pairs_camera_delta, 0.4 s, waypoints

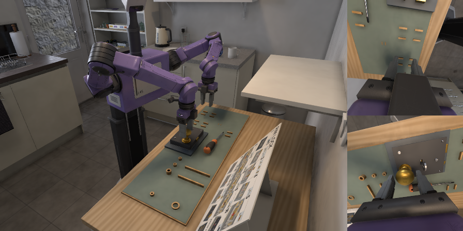R 59 70 1019, 3 86 50, 50 -45 74, 58. L 182 -68 1230, 3 87 50, -83 -26 50, 37. Base. Camera 679, -3 -87 -50

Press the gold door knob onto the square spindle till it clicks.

R: position x=-22 y=-24 z=-75 rotation rx=-0.2 ry=+0.3 rz=+0.3 | L: position x=+0 y=+0 z=+0 rotation rx=+0.3 ry=+0.0 rz=+0.0 | base forward=+0 left=+0 turn_left=+0.0
